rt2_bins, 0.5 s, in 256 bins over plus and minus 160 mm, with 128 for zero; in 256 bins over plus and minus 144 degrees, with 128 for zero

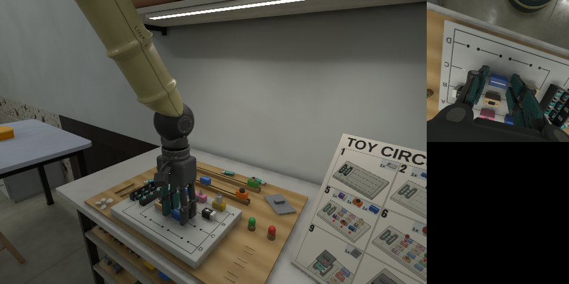R 645 -460 857, -1 0 -100, 46 89 -1, 46. Camera 197 -602 1213, 93 12 -35, 13 -99 1

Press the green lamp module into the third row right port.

0 128 128 135 128 128 128 150
